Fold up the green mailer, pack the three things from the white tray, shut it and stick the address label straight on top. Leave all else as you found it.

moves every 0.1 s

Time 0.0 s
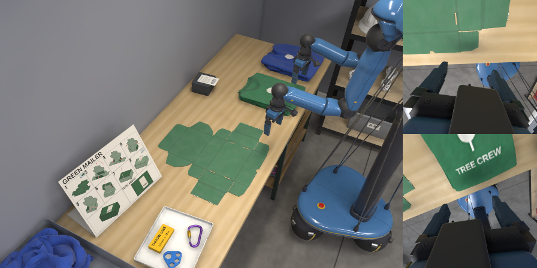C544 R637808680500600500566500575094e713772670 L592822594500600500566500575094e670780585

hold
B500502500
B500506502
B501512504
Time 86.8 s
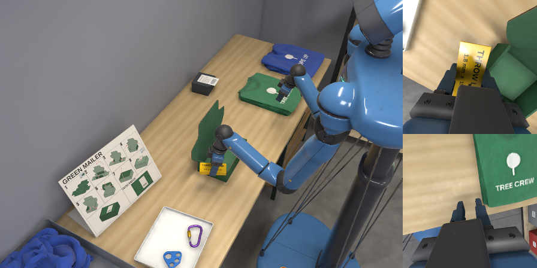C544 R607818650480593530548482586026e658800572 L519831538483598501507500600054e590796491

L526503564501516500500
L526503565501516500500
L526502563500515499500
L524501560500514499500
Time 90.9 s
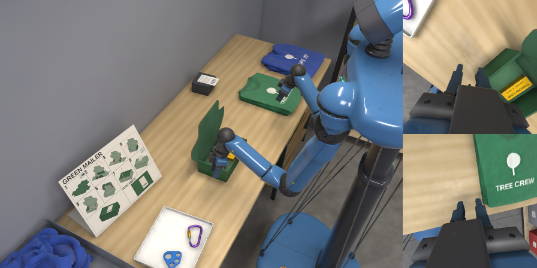C544 R607818650480593530548482586026e658800572 L519831525484599498481499598032e593798486

L484505436499473500500
L485506440499470500500
L485507444499467500500
L485508445499466500500
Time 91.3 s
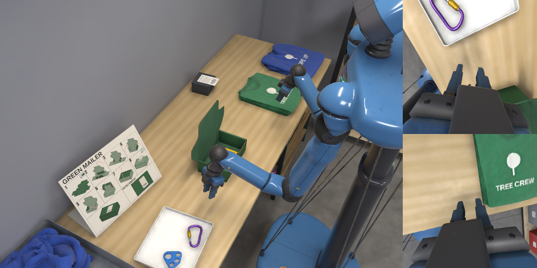C544 R607818650480593530548482586026e658800572 L512833498487599491440499580032e593798481

L486508445499466500500
L486508446499466500500
L486508448499467500500
L488507454499471500500
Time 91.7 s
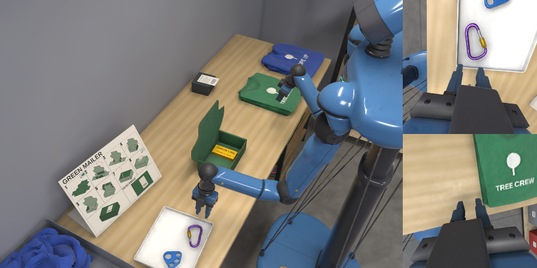C544 R607818650480593530548482586026e658800572 L506836478492599486411500546032e587797478

L491506464499477500500
L495503480499487500500
L499500493
hold
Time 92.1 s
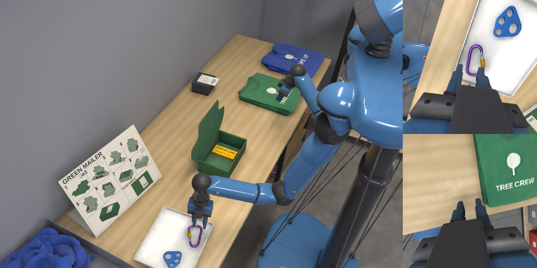C544 R607818649480593530548482586026e658800572 L503838465497599484402500520032e583796476

hold
L501517502499499501500
L502533503
L503539503
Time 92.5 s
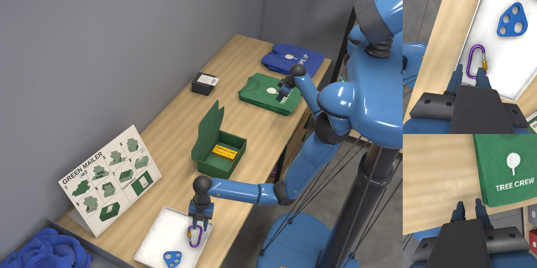C544 R607818650480593530548482586026e658800572 L504845466497598483402500519032e585796476

L502537503500499501500
L501530502
L501520500
L500510500
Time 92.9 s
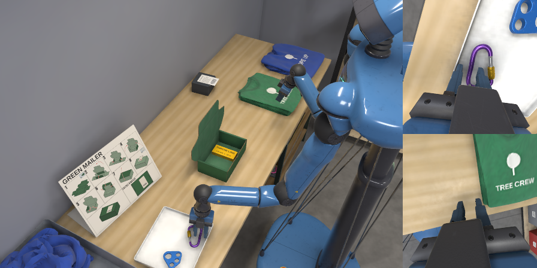C544 R607818650480593530548482586026e658800572 L504858467496598482402499518032e586797476

hold
hold
L500499500500500500468
hold
hold
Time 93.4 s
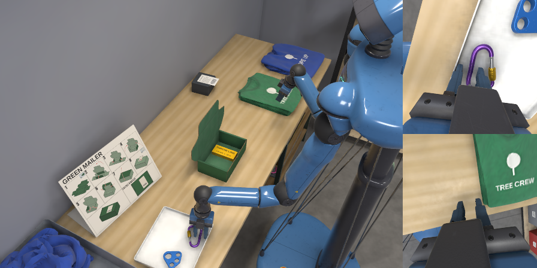C544 R607818650480593530548482586026e658800572 L504859467496598483402499518032e586797476

hold
hold
hold
hold
hold
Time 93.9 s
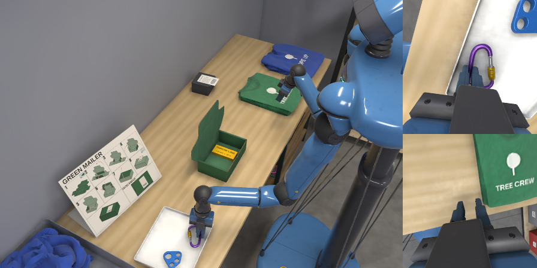C544 R607818650480593530548482586026e658800572 L504859467496598483402499518009e586797476

L501482500
L501462501
L501448505
L502445511500502499500
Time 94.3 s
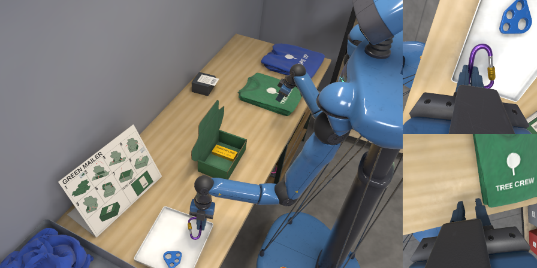C544 R607818650480593530548482586026e658800572 L505842468496598483402499519009e587797476

L505456521500512499500
L507472531500522500500
L509486536500528500500
L509494538500530500500
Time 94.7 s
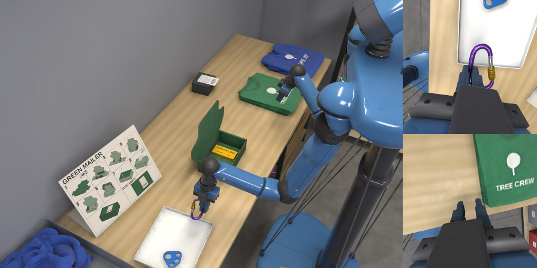C544 R607818650480593530548482586026e658800572 L508831482490598485414499551009e588797479

L509498539500531500500
L509499539500531500500
L509499539500531500500
L510500539501531499500
